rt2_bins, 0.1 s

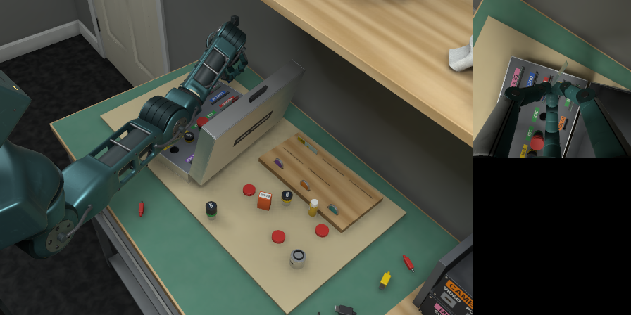R 711 338 1018, 38 14 -91, 9 -99 -12, 0, tips 0 -10 152, 6 3 152, -6 4 152. Base. Camera 92 -593 1900, 38 55 -75, 83 -55 1

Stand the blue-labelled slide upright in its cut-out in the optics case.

0 120 134 115 122 128 139 254 128 128 128 128 128 128 128 128 128 128 128 128
